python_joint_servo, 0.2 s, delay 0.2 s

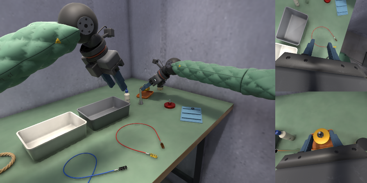R joints 61 13 -58 53 -100 45 -35, 1088 42 54, 43 64 -63, 83 -56 0, 55. L joints 43 50 -40 128 -116 85 14, 681 189 215, 35 -35 -87, -71 -71 0, 43. Torso joints 704. Camera 172 168 387, 93 -8 -36, -10 -99 -4
right.servo_j([1.069, 0.224, -1.018, 0.922, -1.748, 0.788, -0.616])
right.gripper.move(0.055)
left.servo_j([0.750, 0.875, -0.696, 2.226, -2.023, 1.491, 0.245])
left.gripper.move(0.043)
torso.move(0.704)

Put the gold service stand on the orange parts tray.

right.servo_j([1.068, 0.221, -1.018, 0.917, -1.747, 0.786, -0.620])
right.gripper.move(0.045)
left.servo_j([0.750, 0.874, -0.696, 2.224, -2.023, 1.491, 0.244])
